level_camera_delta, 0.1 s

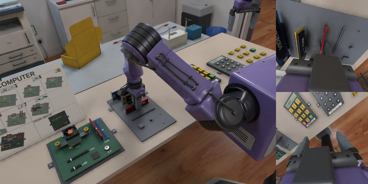R 455 398 945, 0 100 0, 100 0 9, 94. L -59 693 768, 0 100 0, 56 0 -83, 18. Base. Camera 718, -5 62 78, 100 8 0

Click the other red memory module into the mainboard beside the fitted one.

R500500500 L500500500500500500482
